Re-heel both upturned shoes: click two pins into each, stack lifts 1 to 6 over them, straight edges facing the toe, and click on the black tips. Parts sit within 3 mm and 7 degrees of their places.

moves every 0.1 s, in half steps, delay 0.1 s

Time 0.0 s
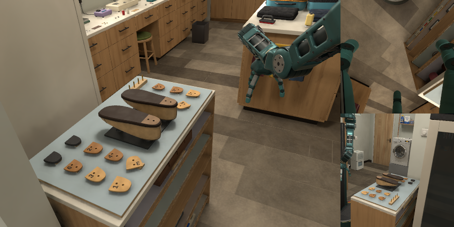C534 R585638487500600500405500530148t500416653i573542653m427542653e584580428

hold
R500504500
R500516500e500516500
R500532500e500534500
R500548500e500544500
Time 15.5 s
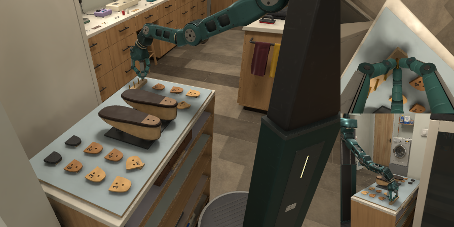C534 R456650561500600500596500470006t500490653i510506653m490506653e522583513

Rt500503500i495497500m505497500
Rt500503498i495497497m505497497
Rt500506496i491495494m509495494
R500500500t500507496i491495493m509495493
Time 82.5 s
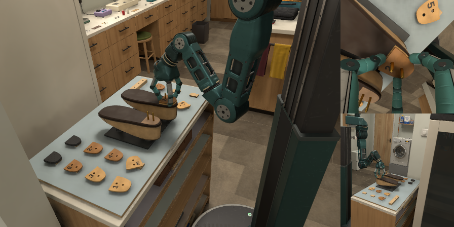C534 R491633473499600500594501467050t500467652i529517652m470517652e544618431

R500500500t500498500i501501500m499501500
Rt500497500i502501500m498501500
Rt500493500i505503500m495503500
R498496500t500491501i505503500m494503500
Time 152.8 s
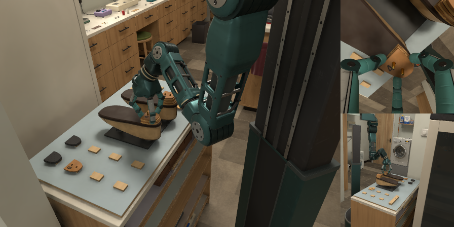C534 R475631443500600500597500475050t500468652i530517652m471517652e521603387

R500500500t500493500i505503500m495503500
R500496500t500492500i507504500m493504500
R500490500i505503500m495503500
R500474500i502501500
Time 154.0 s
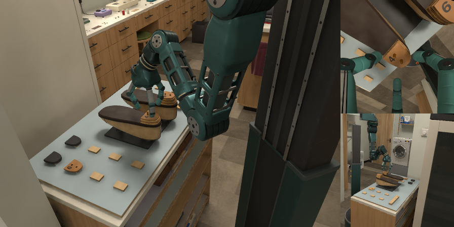C534 R475622442500600500597500475066t500459652i536521652m464521653e519602390

R538492532
R545492537
R545492537
R538494530
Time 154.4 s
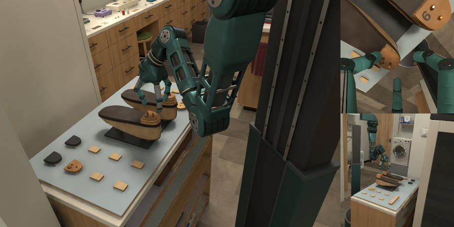C534 R483621448500600500597500475066t500459652i536521652m464521653e520601394

R527494522
R518496515
R511498508
hold
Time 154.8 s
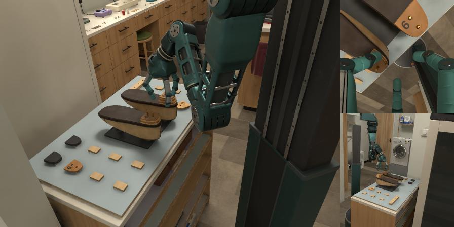C534 R489620453500600500597500475066t500459652i536521652m464521653e522600397

hold
hold
R500504500
R500518500e500518500
R500536500e500536500
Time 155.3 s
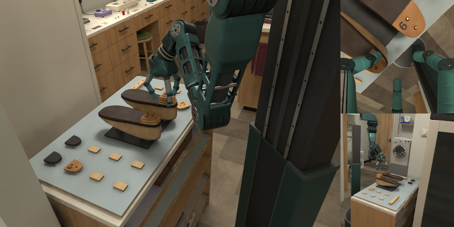C534 R490620454500600500597500475066t500459652i536521652m464521653e522600398

R500546500e500546498
R498546500e500544498
R500540500e500542500
R500528500e499534504
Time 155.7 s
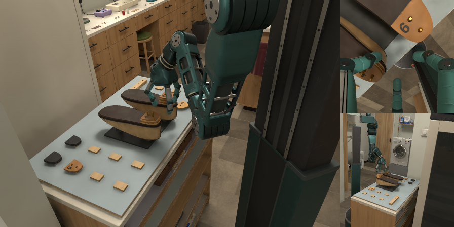C534 R490629454500600500597500475066t500459652i536521652m464521653e522609397

R500510500
hold
hold
hold
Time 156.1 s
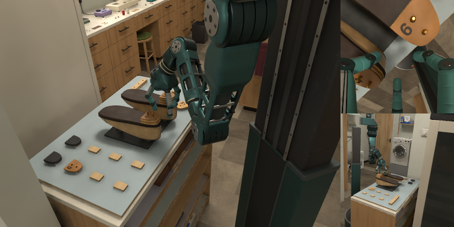C534 R490632454500600500597500475066t500459652i536521652m464521653e522613398

hold
R503480505500504500500
R506462515500508500500
R516456545500514500500
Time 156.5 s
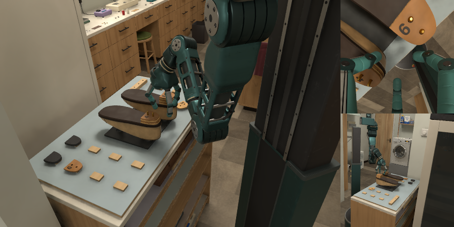C534 R490630454500600500596500473066t500459652i536521652m464521653e522613399

R527462575500518500500
R534476596500522500500
R537492605500524500500
R537506607500524500500
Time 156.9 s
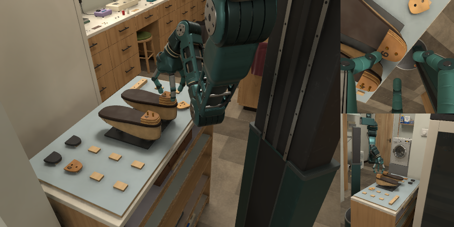C534 R496623471500600500592500460066t500459652i536521652m464521653e521607411

R537518605502524500500
R535542594502524500500
R528566581502524500500
R520586558502522500500
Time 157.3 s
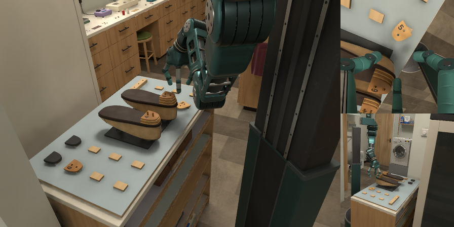C534 R503629491499600499583500444066t500459652i536521652m464521653e524601423

R513596538502522498500
R505592519502520498500
R501576508504516501500
R500556502504510501500
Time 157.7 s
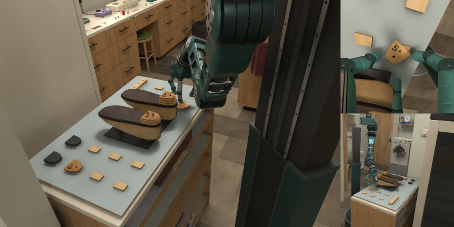C534 R506647499500600499574499432066t500459652i536521652m464521653e525600423

R500538500
R500520500500502500500
hold
hold
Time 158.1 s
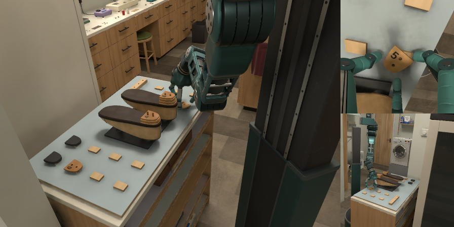C534 R506654499499600500571500430066t500459652i536521652m464521653e525602421

hold
R500514498t500502501i498499501m503498500
R500524498t500507501i493496501m508495500
R500520498t500511500i490494500m511494499
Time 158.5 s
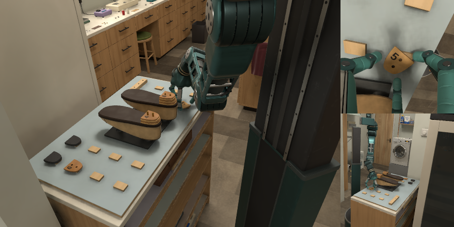C534 R506656499500600500571500430064t500460652i535520652m465520653e525602421

R500508498502500500500t500502500i498499500m502499500
R498508498500500500500t500505498i492495498m506496498
Rt500509497i486492496m512493496
Rt500515495i480488493m518490493
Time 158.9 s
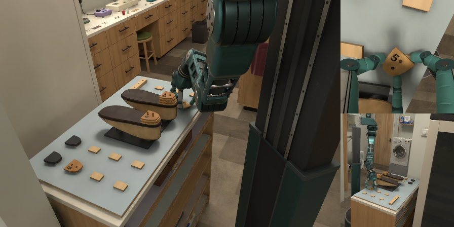C534 R507657500501600501571500430051t500467652i532518652m473516652e525602421

R495504495t500511496i481489494m514492494
R495496495498496502500t500510497
R497488495498490502500m513493495
R496488497500480502500
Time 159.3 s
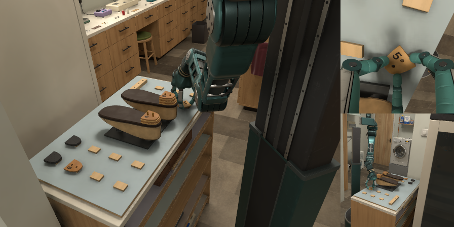C534 R507656499500600500572500431039t500474650i529517652m479512650e525602421

R498492502500472500500
R502496502500466500500
R504496503500464500500
R504496503500464500500
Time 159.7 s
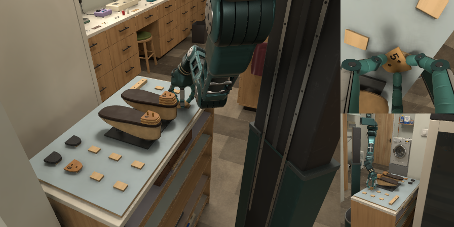C534 R507655499500600500585500448037t500470652i523513650m480512650e526600423

R504498501500462500500
R502498500500462502500
R502498500500462502500
R504498503500462500500t500495503i508505505m491505505
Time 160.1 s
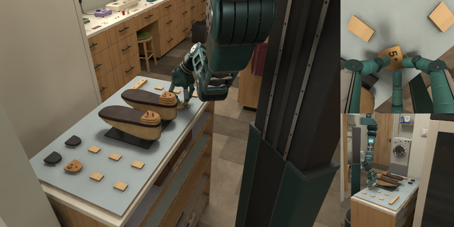C534 R507655499500600500595500470023t500477649i516510648m484509648e527597428

R504500501500464500500t500492504
R502500500500468500500
hold
hold
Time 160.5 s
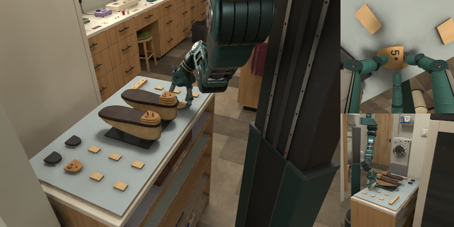C534 R508654500499600501600501496037t500472652i523513652m477513652e527593433

hold
R496494501500504500500t500495500i505503500m495503500
R490492502500508500500t500490500i510506500m490506500
R485494504498512500500t500487500i512507500m488507500
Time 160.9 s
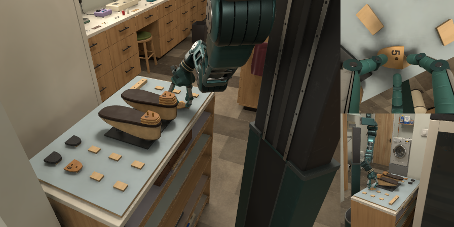C534 R507654500500600501600500496045t500469653i526515652m474515653e527592433

R483498504498514500500
R485500504500512500500
R490504502502510500500
R494504501
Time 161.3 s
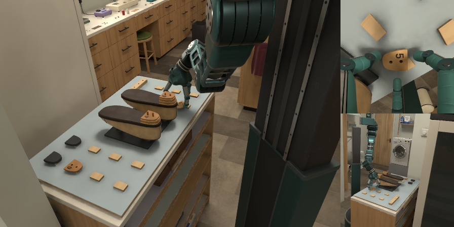C534 R504653501500600500599500487068t500458653i537521653m464521653e526592433

hold
R500500500
hold
R502502500t500503500i497499500m503498500
R502516500t500509500i493496500m508495500
R502526500t500512500i489494500m511494500
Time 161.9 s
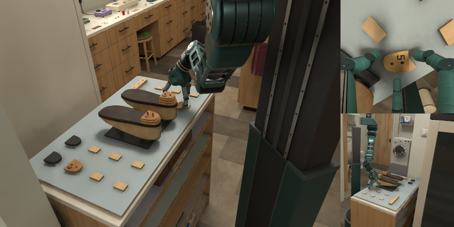C534 R504654501500600500599500486068t500458653i537521653m463521653e525593432

R502520500t500502499i498499499m503499499
Rt500506499i492495498m508495498
R500502500t500510497i487493496m513492495
Rt500515496i483490494m517490494
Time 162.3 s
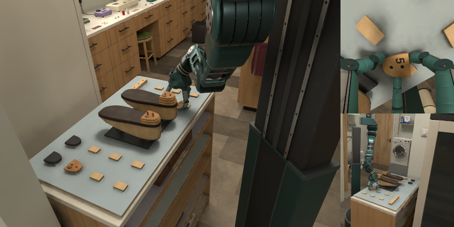C534 R504658501500600500599500486051t500466652i530517652m471517652e525592433

hold
Rt500512496i489493495m513493495
R498496498498500500500t500505499i491495497m505497499
R499490496t500498501i495497499m500500501
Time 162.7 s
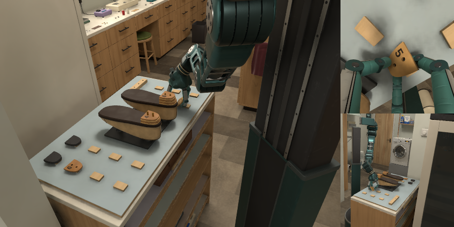C534 R504658502500600501599500486024t500480648i521512650m485509648e526592433

R499482496t500494503i498499500m496502502
R499478496t500490504i506503503m488507505
R500484500t500492503
R500494500
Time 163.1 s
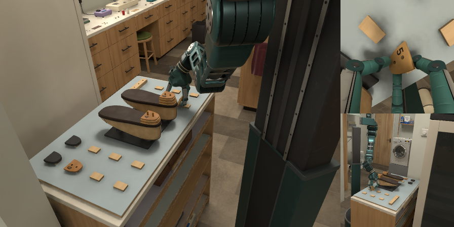C534 R504655501500600500599500486028t500476651i519511650m482510650e525593433

hold
hold
hold
hold
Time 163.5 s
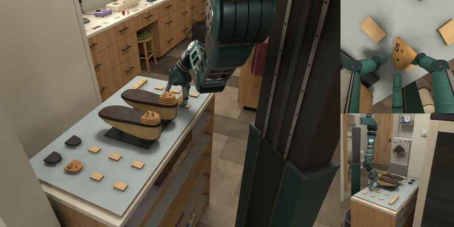C534 R504654501500600500599500486041t500471652i525515653m475514652e525593433

hold
hold
hold
hold
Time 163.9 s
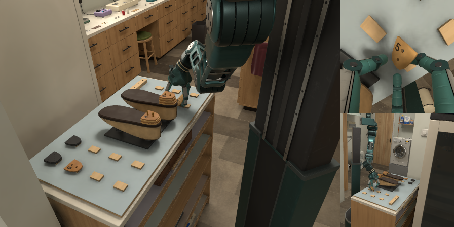C534 R504654501500600500599500486041t500471652i525515653m475514652e525593433

hold
R502502498t500497500i502501500m497502500
R502506498t500492500i507504500m492504500
R505508497t500487500i511507500m488507500
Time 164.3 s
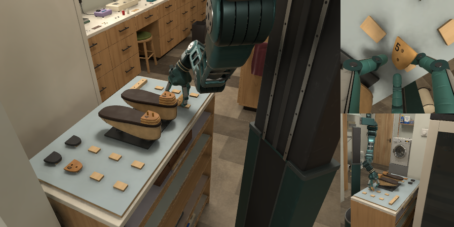C534 R504654501500600500599500486042t500470652i526515653m475515652e526593433

R505508497t500484500i515508499m485508500
R505510497t500486500i513508499m487507500
R505510497
R507506495
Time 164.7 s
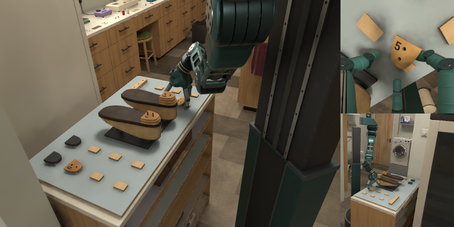C534 R505656501500600500599500486075t500453653i540523652m460523653e526593432

R507504495
R507502495
R509500495
R509498495
